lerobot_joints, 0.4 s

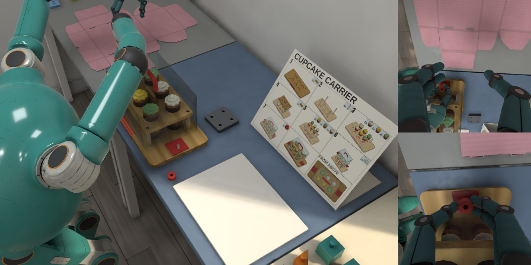R joints 144 2 -99 56 126 -76 77, 425 230 62, -1 1 -100, 100 0 -1, 20, tips 0 -19 145, 12 18 146, -12 18 146. L joints 130 89 -84 83 -73 104 24, 525 399 202, 0 0 -100, 100 0 0, 74, tips 0 46 145, 12 -45 146, -12 -45 146. Torso joints 379. Base. Camera 27 -941 1044, 35 59 -73, 86 -52 -1
{"right_j1.pos": 144.2, "right_j2.pos": 2.1, "right_j3.pos": -99.4, "right_j4.pos": 56.2, "right_j5.pos": 126.2, "right_j6.pos": -76.4, "right_j7.pos": 76.8, "right_grip.pos": 16, "right_thumb_x.pos": 0.0, "right_thumb_y.pos": -18.5, "right_thumb_z.pos": 144.9, "right_index_x.pos": 11.5, "right_index_y.pos": 18.2, "right_index_z.pos": 146.4, "right_middle_x.pos": -11.5, "right_middle_y.pos": 18.4, "right_middle_z.pos": 146.1, "left_j1.pos": 130.0, "left_j2.pos": 88.6, "left_j3.pos": -83.7, "left_j4.pos": 82.7, "left_j5.pos": -72.7, "left_j6.pos": 104.3, "left_j7.pos": 24.4, "left_grip.pos": 59, "left_thumb_x.pos": 0.0, "left_thumb_y.pos": 46.1, "left_thumb_z.pos": 145.4, "left_index_x.pos": 11.5, "left_index_y.pos": -45.4, "left_index_z.pos": 146.4, "left_middle_x.pos": -11.5, "left_middle_y.pos": -45.1, "left_middle_z.pos": 146.4, "t1.pos": 379.3, "forward.pos": 0.0, "left.pos": 0.0, "turn_left.pos": 0.0}

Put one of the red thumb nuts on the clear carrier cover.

{"right_j1.pos": 143.4, "right_j2.pos": 2.1, "right_j3.pos": -99.7, "right_j4.pos": 56.9, "right_j5.pos": 125.6, "right_j6.pos": -75.5, "right_j7.pos": 77.2, "right_grip.pos": 4, "right_thumb_x.pos": 0.0, "right_thumb_y.pos": -6.9, "right_thumb_z.pos": 140.8, "right_index_x.pos": 11.5, "right_index_y.pos": 8.6, "right_index_z.pos": 143.5, "right_middle_x.pos": -11.5, "right_middle_y.pos": 9.9, "right_middle_z.pos": 144.0, "left_j1.pos": 130.0, "left_j2.pos": 88.6, "left_j3.pos": -83.7, "left_j4.pos": 82.7, "left_j5.pos": -72.7, "left_j6.pos": 104.3, "left_j7.pos": 24.3, "left_grip.pos": 59, "left_thumb_x.pos": 0.0, "left_thumb_y.pos": 46.1, "left_thumb_z.pos": 145.1, "left_index_x.pos": 11.5, "left_index_y.pos": -45.7, "left_index_z.pos": 146.4, "left_middle_x.pos": -11.5, "left_middle_y.pos": -45.4, "left_middle_z.pos": 146.3, "t1.pos": 379.3, "forward.pos": 0.0, "left.pos": 0.0, "turn_left.pos": 0.0}
